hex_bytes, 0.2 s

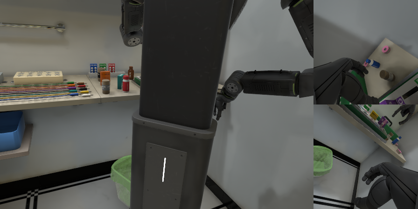R 286 340 825, 0 100 0, -9 0 100, 38, tips 13 14 104, 20 65 105, 6 65 105, -8 34 55, -18 33 50. L 212 179 1207, -10 97 22, -85 3 -53, 56, tips 12 -5 105, 20 -74 106, 5 -74 105, -8 -34 55, -18 -33 50. Base. Camera 1107, 2 35 94, 100 -7 0

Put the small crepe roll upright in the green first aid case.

7FC7FF80180080080085380080080080080080080080080080080080080080080088270589A7B696E7274E4800800800800800800800800800800800800800800800800800800
